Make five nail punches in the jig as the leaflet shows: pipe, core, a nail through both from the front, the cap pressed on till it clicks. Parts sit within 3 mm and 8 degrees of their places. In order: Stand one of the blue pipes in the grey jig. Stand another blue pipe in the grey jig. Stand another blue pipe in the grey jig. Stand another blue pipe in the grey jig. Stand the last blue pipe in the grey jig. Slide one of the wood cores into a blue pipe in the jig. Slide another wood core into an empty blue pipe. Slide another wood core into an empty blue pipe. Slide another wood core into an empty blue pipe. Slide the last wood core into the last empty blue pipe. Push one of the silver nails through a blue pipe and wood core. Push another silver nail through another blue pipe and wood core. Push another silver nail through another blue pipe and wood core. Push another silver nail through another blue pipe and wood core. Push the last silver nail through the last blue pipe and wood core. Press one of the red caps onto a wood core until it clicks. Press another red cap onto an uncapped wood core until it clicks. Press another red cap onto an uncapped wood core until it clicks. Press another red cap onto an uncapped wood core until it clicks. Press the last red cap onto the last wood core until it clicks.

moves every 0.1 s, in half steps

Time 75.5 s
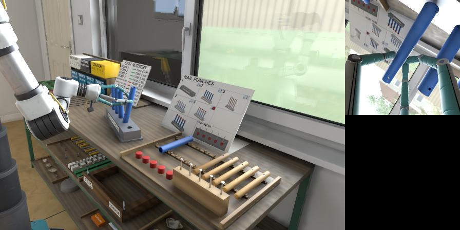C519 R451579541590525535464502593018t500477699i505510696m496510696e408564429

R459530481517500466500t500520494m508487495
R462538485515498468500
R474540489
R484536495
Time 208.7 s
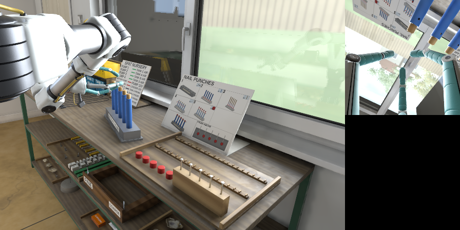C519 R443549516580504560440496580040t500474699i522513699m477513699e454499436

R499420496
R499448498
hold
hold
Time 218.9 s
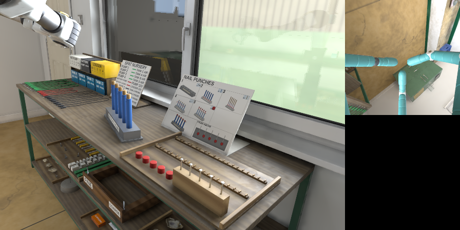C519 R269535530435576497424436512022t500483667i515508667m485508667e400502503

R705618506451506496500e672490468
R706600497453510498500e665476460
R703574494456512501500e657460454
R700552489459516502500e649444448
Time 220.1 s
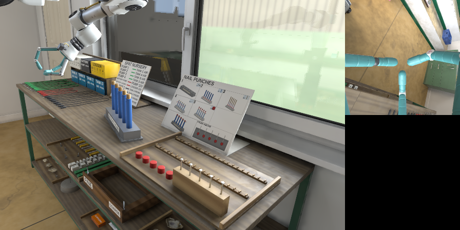C519 R357550528424562481444453568022t500483667i515508667m485508667e464465477

R656486436461530481500e518368450
R681520382436528469500
R696544333419526462500e507414456
R695548302408522459500e509446462
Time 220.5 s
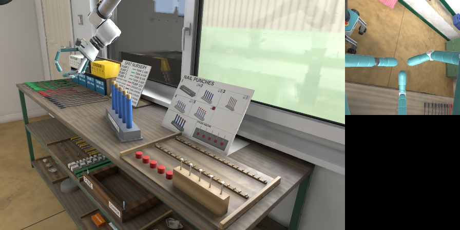C519 R385552513430566474453483586022t500483667i515508667m485508667e467443468

R684538289406518460500e512466465
R676520283406516460500e514482471
R673506278407510457500e513490475
R679496272408502453500e513502481
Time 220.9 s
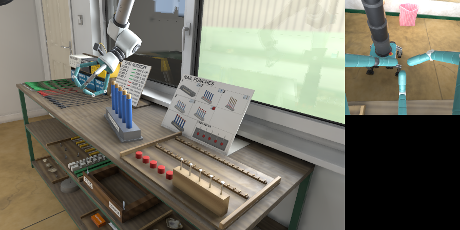C519 R416556478440561449465538586022t500483667i515508667m485508667e469437462

R692490272413486447500e511510488
R695486296425470446500e508518500
R686486334438458448500e505526509
R669486377452450454500e503530516
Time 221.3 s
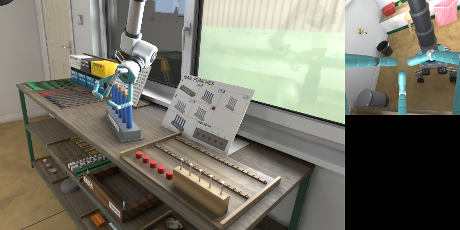C519 R448554442462547420475578558022t500483667i515508667m485508667e470436459

R653488413462448459500e500534521
R641488440470446465500e499534523
R628488461474448468500e500536521
R618488474479450473500e500534521
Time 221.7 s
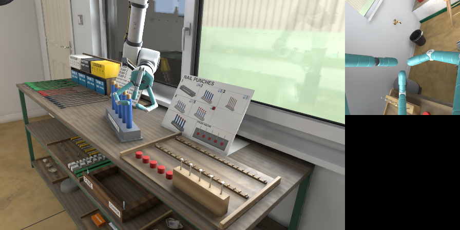C519 R474551429494535406480591535022t500483667i515508667m485508667e470440461

R607486486482454474500e500532519
R596486494485456477500e499530517
R584486500485460479500e500530515
R575484504488464481500
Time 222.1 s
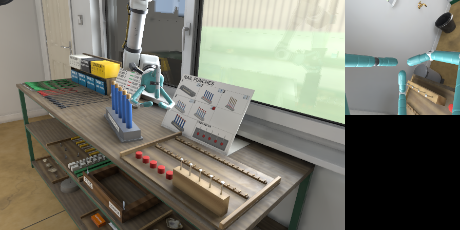C519 R492548428520525405485596522022t500483667i515508667m485508667e470443463

R566486509490466482500
R557486510491470486500
R547488511492474488500
R538488509493478490500e502520506
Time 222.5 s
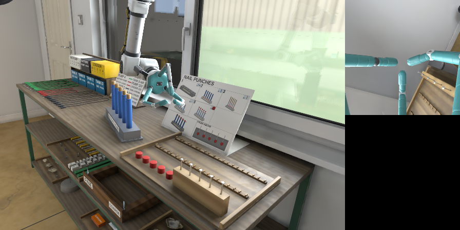C519 R504546430538517409490598514022t500483667i515508667m485508667e469445465

R532490509495482491500
R525492507496486493500
R516494505498490494500
R509494503
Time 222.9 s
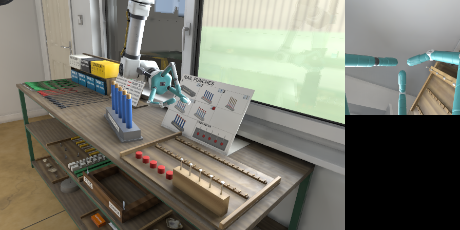C519 R509544431546513412494599511022t500483667i515508667m485508667e470446465

R504496499499496498500
hold
hold
R498498499
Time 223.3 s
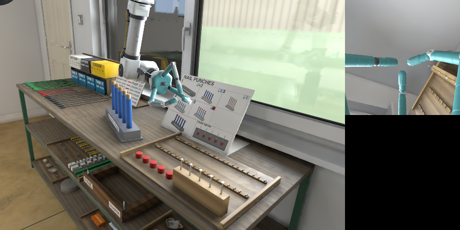C519 R510544432548512413494599511022t500483667i515508667m485508667e470446466

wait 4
R496498499
hold
hold
hold
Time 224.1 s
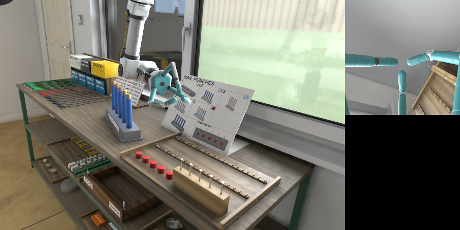C519 R510544432548512413494599511022t500483667i515508667m485508667e470446466

R497520497
R499544496
R500576494
R502596493
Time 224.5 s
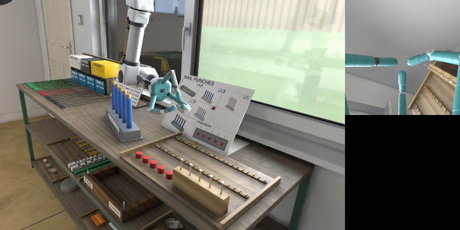C519 R510552431548512413494599511022t500483667i515508667m485508667e469452468

R500614492500502500500
R499622490
R498628488
R500628487
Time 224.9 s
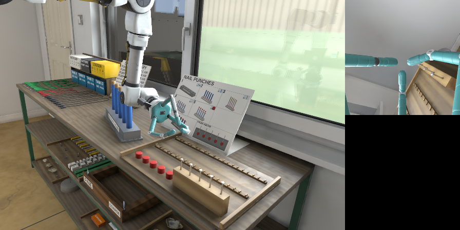C519 R510572430546511412495599510022t500483667i515508667m485508667e467471474

R501622489
R501610489
R500590492502500501500
R498568492
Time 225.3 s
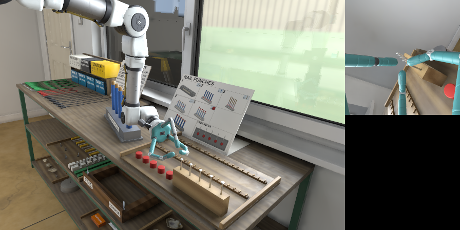C519 R510590429546511412495599510022t500483667i515508667m485508667e462490476

R499540496
hold
hold
hold
hold
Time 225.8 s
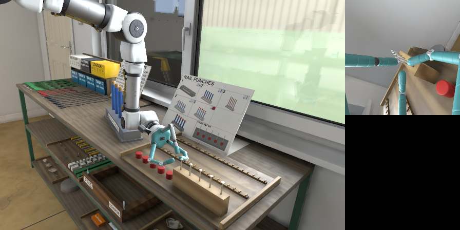C519 R510594429546512412494599511022t500483667i515508667m485508667e461495476

hold
R505500488
R512502478
R518502469
R516500470
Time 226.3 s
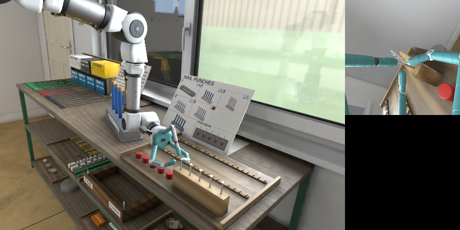C519 R512595427546512412494599511022t500483667i515508667m485508667e461495475

R510500478
hold
hold
hold
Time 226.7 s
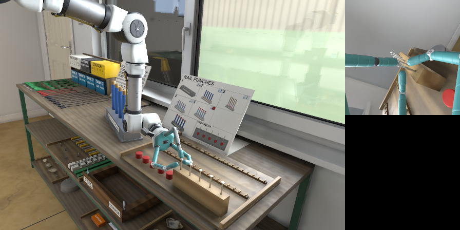C519 R514595424546512412494599511022t500483667i515508667m485508667e462495475

hold
R499496498t500505500i496498500m504498500
hold
R499488498t500505500i496498500m504498500
R499480498t500499500i496498500m504498500
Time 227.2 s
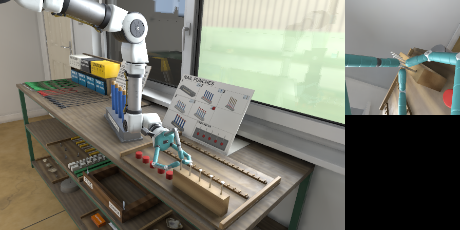C519 R514595424546512412494599511013t500487668i511507667m489506667e462495475

R499466498t500499500i496498500m504498500
R498454499i496498500m504498500
R498440499i496497500m504498500
R498428499i496497500m504497500
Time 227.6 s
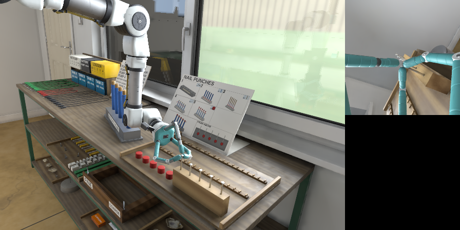C519 R514589424547512412494599511008t500486668i508504668m492504668e464488475

R498418499t500502499i498499498m502499498
R494414502501500498500t500505497i495498496m505498496
R476426524511500495500
R451442553522502491500
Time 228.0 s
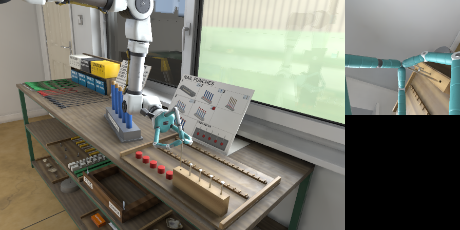C519 R513576425547513413495599513004t500490665i508502667m492503667e466474474

R430454578532504488500
R417458592537506484500e511432482
R411458600541506483500e515440474
R410460601543508483500e513450475
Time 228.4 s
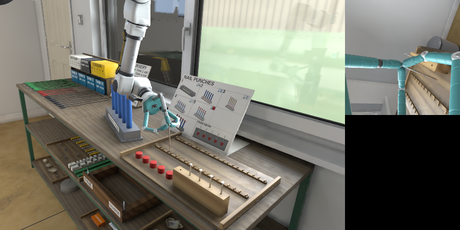C519 R501570439547527416502595532004t500491665i508502667m492503667e468461471

R411460600543510483500
R411460600543512485500
R410458603543512485500
R410458601542514487500
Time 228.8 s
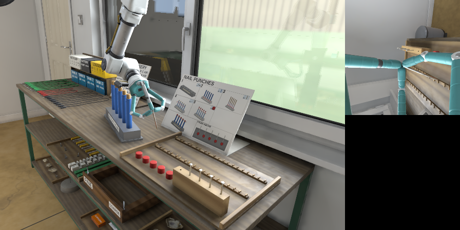C519 R488566454546541421512585552004t500491665i508502667m492503667e470453468

R410458601542514487500
R411460600543516489500
R411460600543518489500
R411460598541520490500
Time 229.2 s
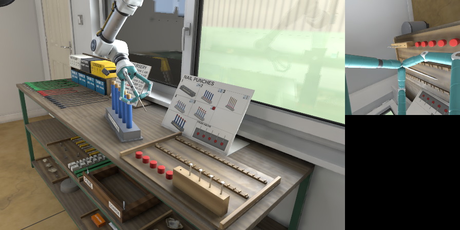C519 R471560474543558431523566571004t500491665i508502667m492503667e471451466

R411460598541520490500
R411462598541522492500
R411468600542522493500e496534516
R411478598540524494500
